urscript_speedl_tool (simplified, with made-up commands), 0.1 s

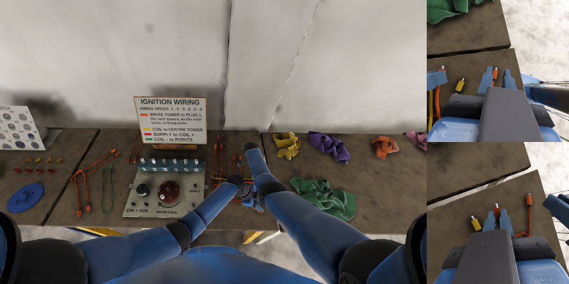R 262 862 378, 31 82 -48, -25 -42 -87, 13. L 235 832 245, 63 74 -24, -35 0 -94, 25. Base. Head 0 52. Camera 912, 0 79 61, 100 0 0

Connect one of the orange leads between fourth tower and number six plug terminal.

right: speedl(in_tool([0.000, 0.000, 0.000, 0.00, 0.00, 0.00]), a=5)
right: rq_move(255)
left: speedl(in_tool([0.000, 0.000, 0.000, 0.00, 0.00, 0.00]), a=5)
left: rq_move(188)
set_base([0.000, 0.000, 0.00])
set_head([0.00, 0.00])
